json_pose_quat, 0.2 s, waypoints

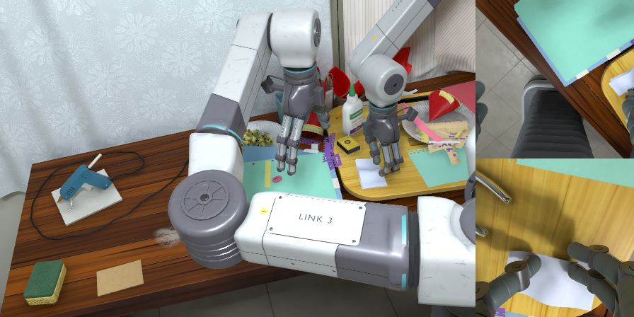R 434 -215 55, 0 0 -100, -83 56 0, 25, tips 0 -22 146, 12 20 147, -12 20 146. L 490 11 257, 0 0 -100, 0 -100 0, 126, tips 0 75 145, 12 -74 147, -12 -74 147. Camera 24 723 917, 53 -58 -62, -80 -58 -14
{"right": {"position": [0.434, -0.215, 0.055], "rotation": [0.000, 0.471, -0.882, 0.000], "gripper": 0.025, "thumb": [0.000, -0.022, 0.146], "index": [0.012, 0.020, 0.147], "middle": [-0.012, 0.020, 0.146]}, "left": {"position": [0.490, 0.011, 0.257], "rotation": [0.001, -1.000, 0.000, 0.001], "gripper": 0.126, "thumb": [0.000, 0.075, 0.145], "index": [0.012, -0.074, 0.147], "middle": [-0.012, -0.074, 0.147]}}

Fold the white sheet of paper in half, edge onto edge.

{"right": {"position": [0.434, -0.215, 0.049], "rotation": [0.000, 0.478, -0.879, 0.001], "thumb": [0.000, -0.021, 0.145], "index": [0.012, 0.021, 0.147]}, "left": {"position": [0.490, 0.010, 0.257], "rotation": [0.001, -1.000, 0.000, 0.000]}}
